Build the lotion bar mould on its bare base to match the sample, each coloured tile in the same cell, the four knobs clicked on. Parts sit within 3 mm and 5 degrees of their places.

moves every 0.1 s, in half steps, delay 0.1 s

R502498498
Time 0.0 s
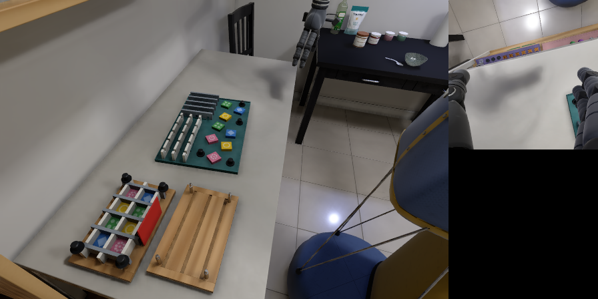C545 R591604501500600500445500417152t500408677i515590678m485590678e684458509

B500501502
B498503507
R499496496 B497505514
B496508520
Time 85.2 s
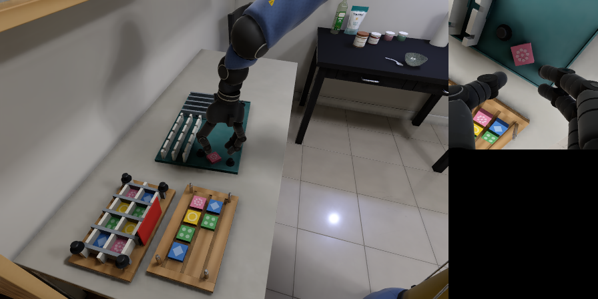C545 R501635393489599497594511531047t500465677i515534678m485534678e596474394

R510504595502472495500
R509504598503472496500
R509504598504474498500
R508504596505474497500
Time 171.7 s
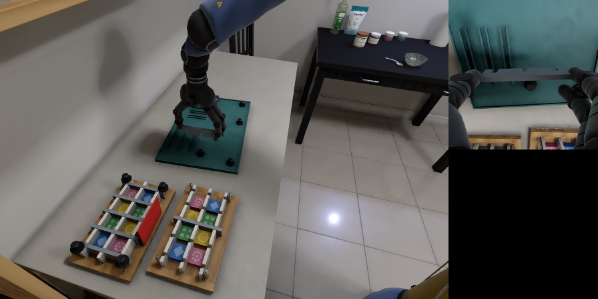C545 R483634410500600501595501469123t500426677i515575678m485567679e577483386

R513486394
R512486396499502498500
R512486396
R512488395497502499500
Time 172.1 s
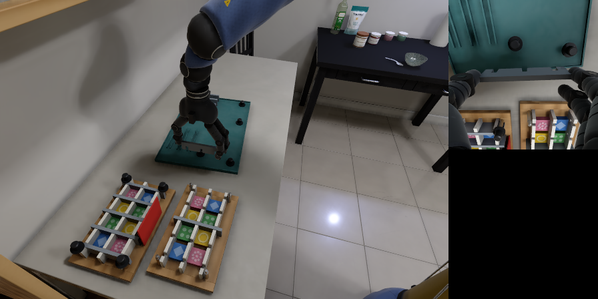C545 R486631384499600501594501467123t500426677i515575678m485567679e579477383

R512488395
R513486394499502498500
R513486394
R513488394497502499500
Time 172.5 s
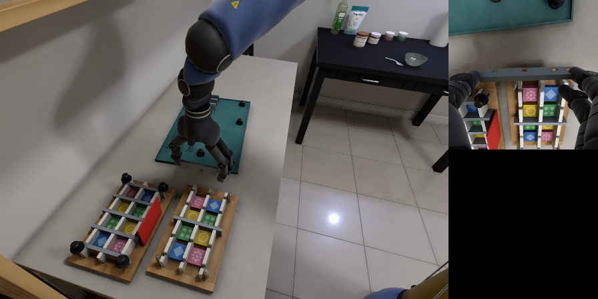C545 R488629360500600501594501465123t500426677i515575678m485567679e577476380

R511488399498502501500
R511494417500502500500
R511504435
R507518459t500507500i500490501m500499500
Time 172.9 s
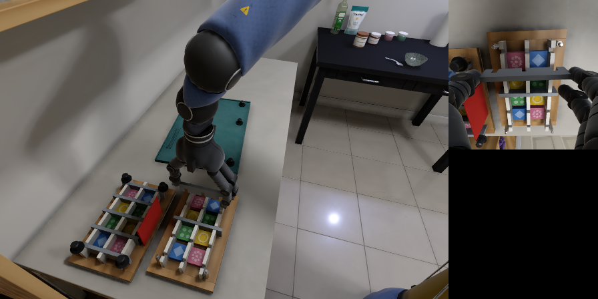C545 R489628342499600501593501464123t500426677i515575678m485567679e575476378

R503526483
R503518496
hold
R504496498498500501500
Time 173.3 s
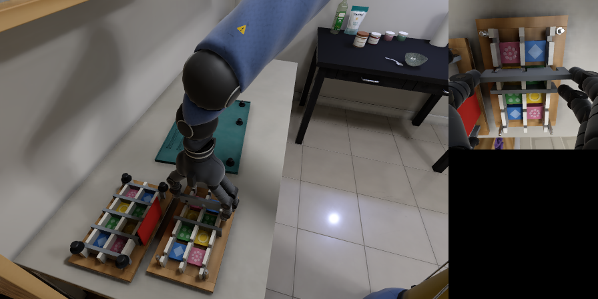C545 R490633339500600501593500464122t500426677i515575678m485566679e571480378

R504496498
hold
R499502503498502501500
R499508503
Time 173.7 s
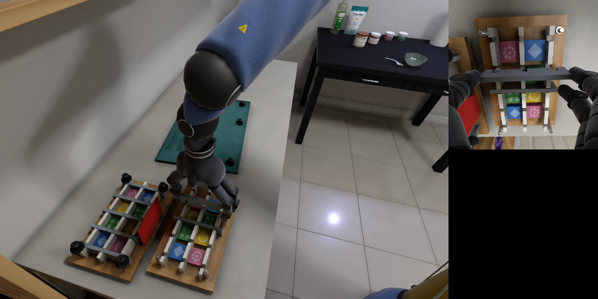C545 R490633338500600500593500463122t500426677i515575678m485566679e571480378

R501512502501500502500
R502514499503500501500
R502514499504500500500
R502512499504500500500
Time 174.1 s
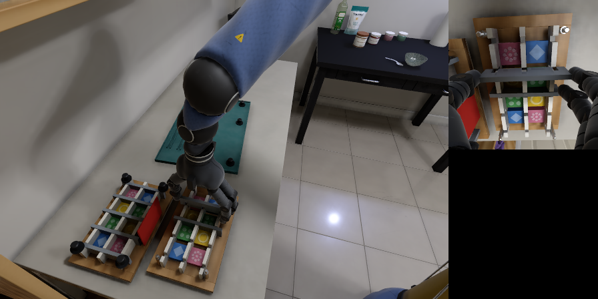C545 R489637339499600501593501463122t500426677i515575678m485566679e570482378

R502508499
R503504501
R503502501
R504502500
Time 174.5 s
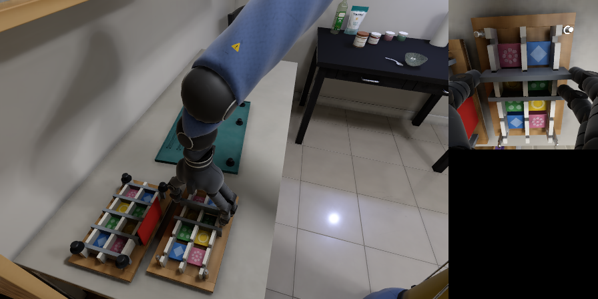C545 R489639339499600502593501463122t500426677i515575678m485566679e568484378

hold
R503498501
hold
R502498499
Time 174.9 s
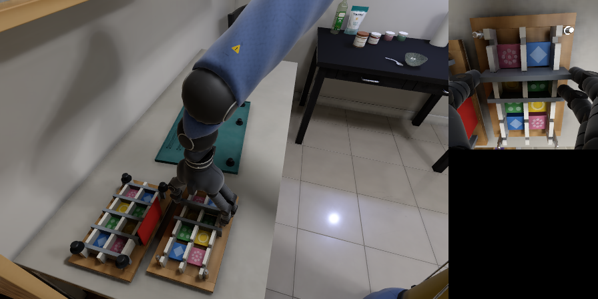C545 R489640339499600502593502463122t500426677i515575678m485566679e568484378

hold
hold
R503496501502500499500
hold
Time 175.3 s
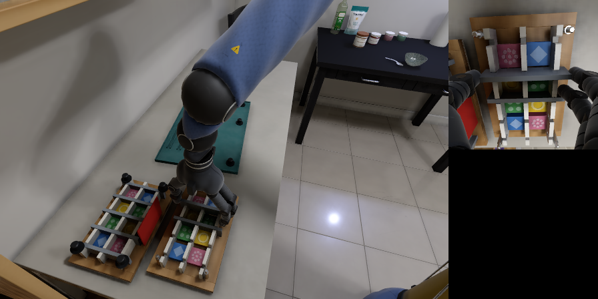C545 R489640339499600503593501463122t500426677i515575678m485566679e568484378

hold
hold
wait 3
R504496500
hold
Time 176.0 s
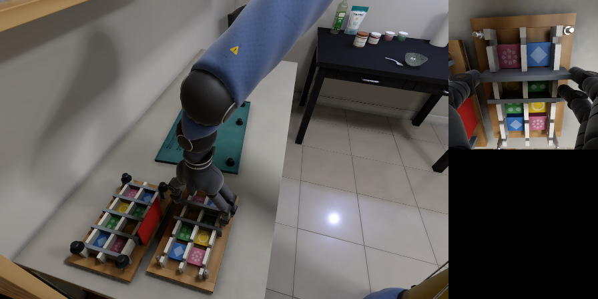C545 R489640339500600503593501463122t500426677i515575678m485566679e567484377

R503496501
hold
hold
R503498501
R503500501
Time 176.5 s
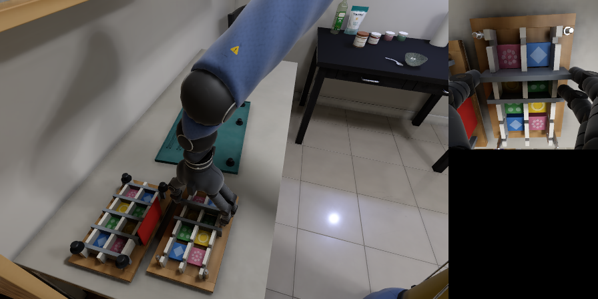C545 R489640339500600503593501463122t500426677i515575678m485566679e567484377

R504502500
R504502500
R503502501498500501500
R501502502496500502500
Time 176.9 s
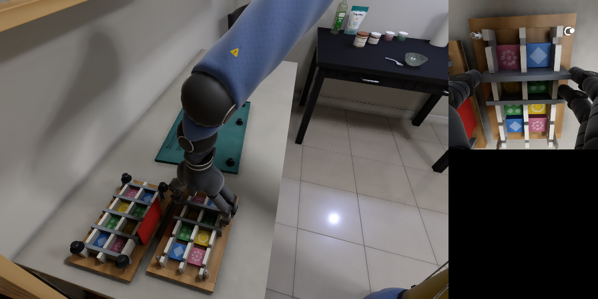C545 R489641339500600503593501463122t500426677i515575678m485566679e567485377

R503504501495500503500
R503504501
R503504501498500501500
R502502499
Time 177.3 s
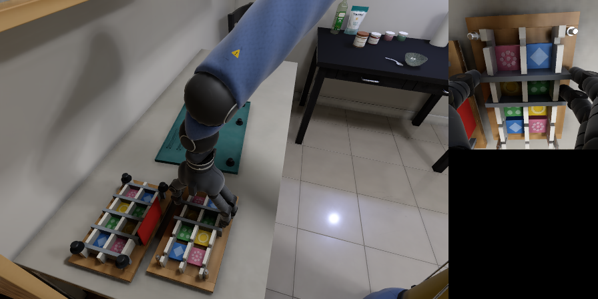C545 R489643339499600500593501463122t500426677i515575678m485566679e568486379

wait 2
Rt500505501i500491502
Rt500502500i500497501
Rt500499500i500501500m500501500
Rt500498500i500502500m500502500
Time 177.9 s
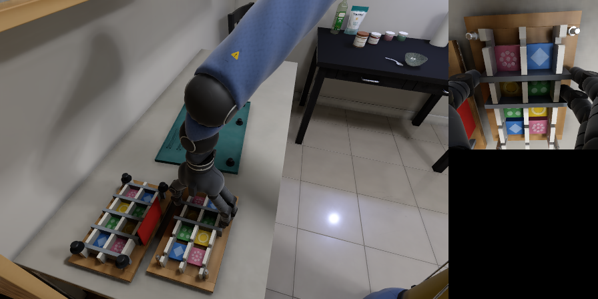C545 R489643339499600500593501463123t500426676i515576678m485566679e568486379

Rt500497500i500503500m500504500
Rt500496500i500504500m500505500
Rt500493500i500505500m500511500
Rt500495500i500502500m500510499
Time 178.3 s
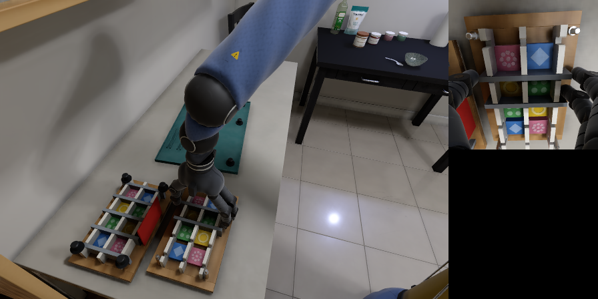C545 R489643339499600500593501463132t500421676i515580678m485571679e568486379

Rm500508499
hold
hold
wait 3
R503472505
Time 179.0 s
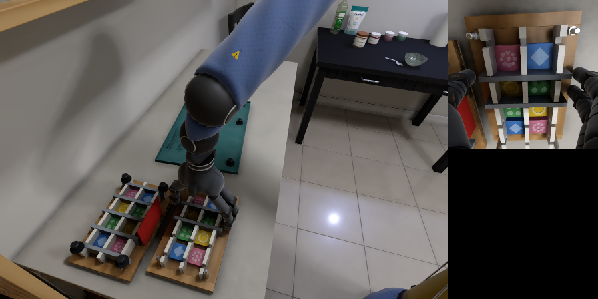C545 R489643339499600500593501463141t500417676i515582678m485580679e568486379

R502448513t500499500m500502499
R501444530
R499456554m500501500
R496476580500498500500
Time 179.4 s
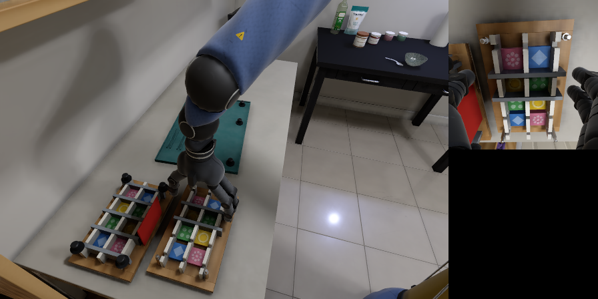C545 R489635342498600500593502463143t500416676i515582678m485582678e572480379

R494492598
R493500605500498500500
R493500610500498500500
R496498608500498500500
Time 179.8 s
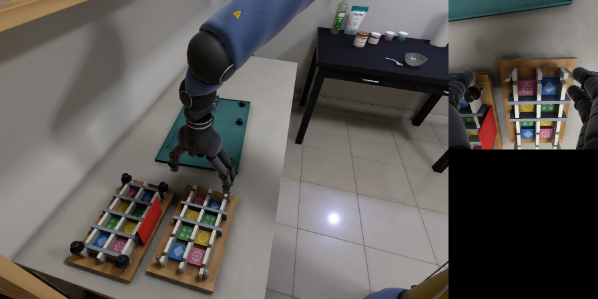C545 R487633363499600500593501464143t500416676i515582678m485582678e577477381

R496498604
R495498605501498502500
R494500607
R494500607502498499500
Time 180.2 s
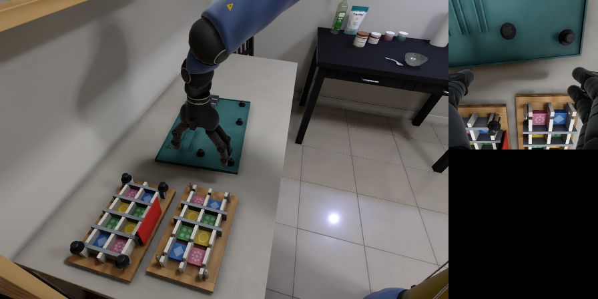C545 R486633389499600499594501466143t500416676i515582678m485582678e579479384

R493500605
R495500605503498501500
R495498605
R494498607501498502500
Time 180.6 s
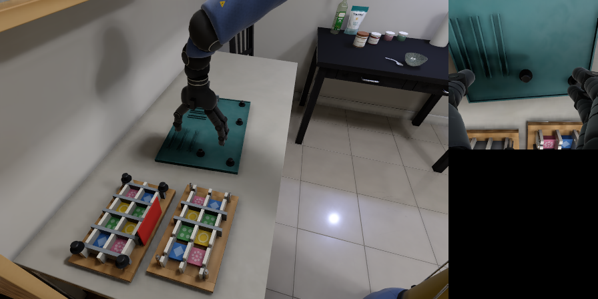C545 R484634410500600499594500467143t500416676i515582678m485582678e578482385

R493500605
R494500607503498501500
R494500603503498501500
R495498605503498501500
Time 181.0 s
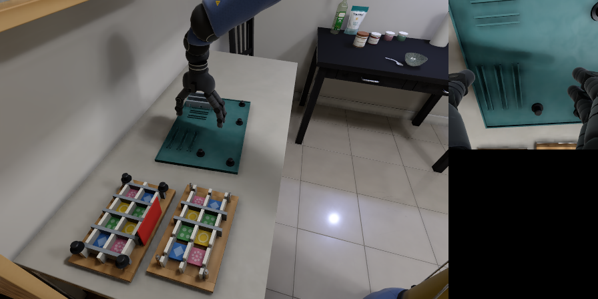C545 R482634435500600499595500469143t500416676i515582678m485582678e574489388

R495500605
R492500604501498502500
R493500596
R496498575503498501500
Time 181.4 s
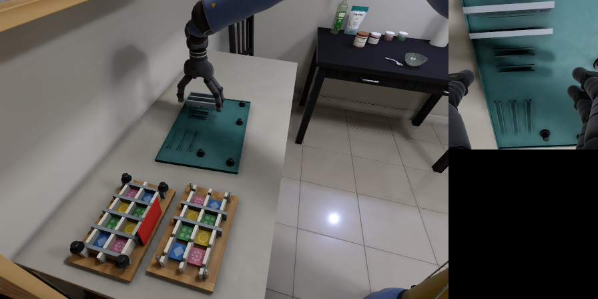C545 R481634459500600499595500470143t500416676i515582678m485582678e570502390

R498498552
R500498524
R503496505
R504496498
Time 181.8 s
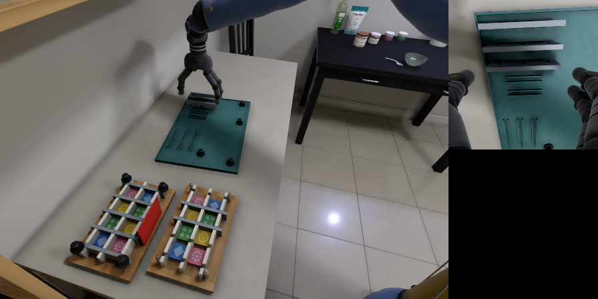C545 R479635471500600499596500471143t500416676i515582678m485582678e567511392

hold
hold
hold
hold
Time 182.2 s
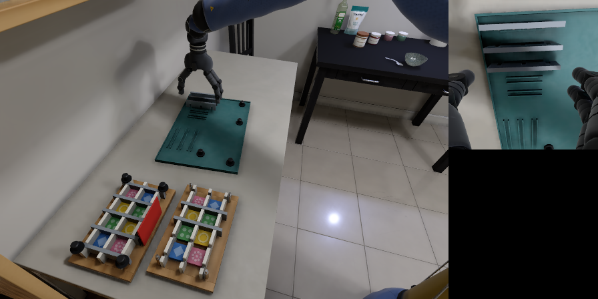C545 R480635471500600500596500471143t500416676i515582678m485582678e568511392

R503498496
hold
R501496497
hold
hold
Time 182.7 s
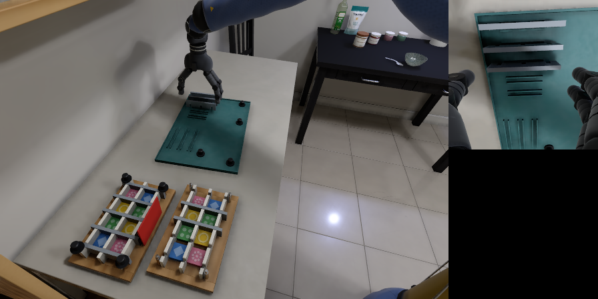C545 R479635471500600500596500471143t500416676i515582678m485582678e567511392

R504512498
R503526496
R503530496
R503528496
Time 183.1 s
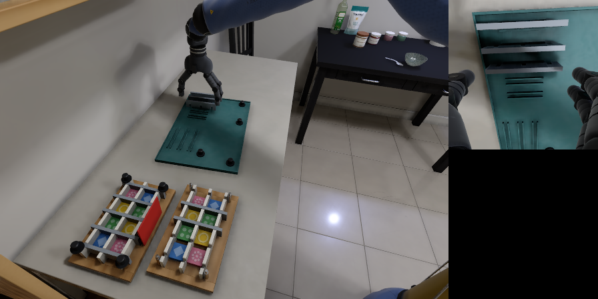C545 R480638471500600500596500471143t500416676i515582678m485582678e567513392

R504524498
R504520498
R503510496
hold
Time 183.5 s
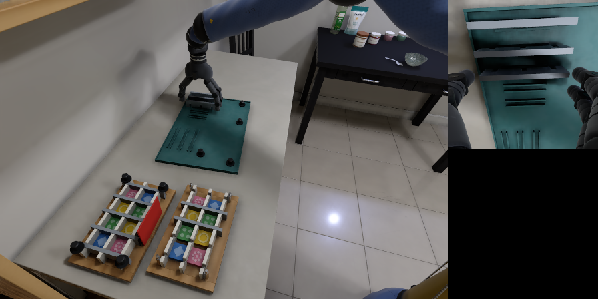C545 R479645471500600500596500471143t500416676i515582678m485582678e566517393

hold
Rt500505501i500494501m500496500
Rt500513501i500487501m500489500
Rt500512500m500489499
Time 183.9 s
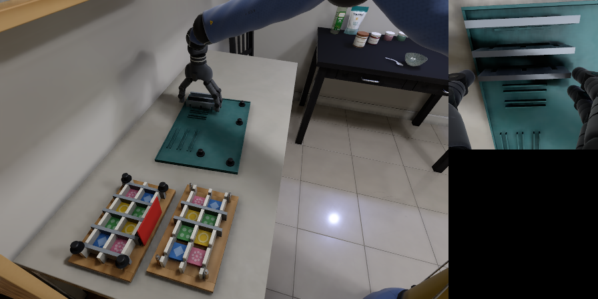C545 R479645471500600500596500471138t500419677i515579678m485579678e566517393

Ri500495500m500496500
Rt500495500i500499500
Rt500498501i500495501m500499500
Rt500503502i500493502m500495501
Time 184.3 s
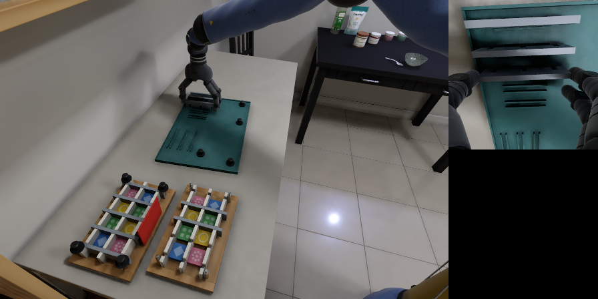C545 R479645471500600500596500471128t500424676i515575678m485572678e566517393

Rt500506502i500494501
R504498498t500509501i500492501m500494501
hold
Rt500507501i500491501
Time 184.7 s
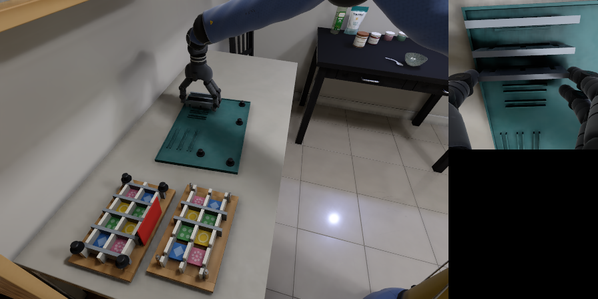C545 R479645471500600500596500471124t500424677i515573678m485566679e566517393

Ri500490501
hold
R504494498t500506501
R503478492
R506462484
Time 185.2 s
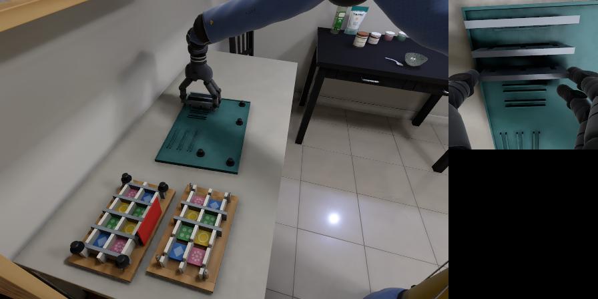C545 R480644471500600500596500471123t500424677i515573678m485565679e566517393

R509460463500502500500
R510470438
R512482414500502500500e505464491
R513486403e507464492
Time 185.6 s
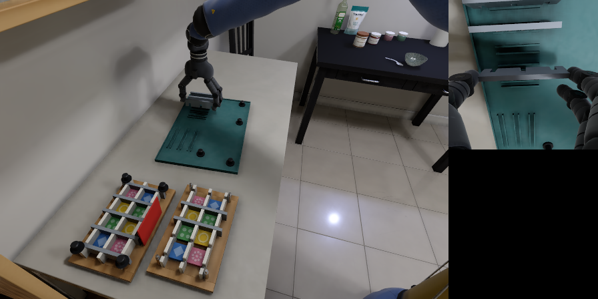C545 R481638457500600501595501470123t500424677i515573678m485565679e571502391

R511488399499502498500
R513488398
R513488398497502499500
R513486398
